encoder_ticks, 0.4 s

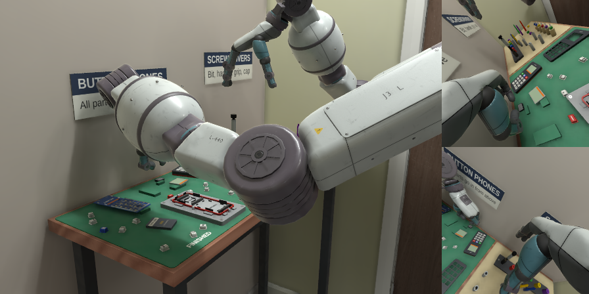R joints 84 25 -36 118 33 -115 47, 711 -82 1058, 0 0 -100, 100 0 0, 119, tips 21 -14 152, 30 130 154, 6 130 155. L joints 82 29 -37 72 80 -82 -69, 865 165 847, 17 -2 -99, 0 100 -2, 11, tips 24 -36 133, 26 -81 135, 9 -54 93. Torso joints 408. Camera 253 901 1146, 47 -84 -25, -87 -49 -1
3004,2328,1643,3396,2427,737,2584,119,21,-14,152,30,130,154,6,130,155,2984,2373,1624,2867,2955,1110,1265,11,24,-36,133,26,-81,135,9,-54,93,408

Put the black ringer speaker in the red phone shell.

3004,2328,1644,3396,2427,738,2584,119,21,-14,152,30,130,154,6,130,155,2994,2360,1618,2842,2953,1109,1242,11,24,-36,133,25,-81,135,9,-54,93,408
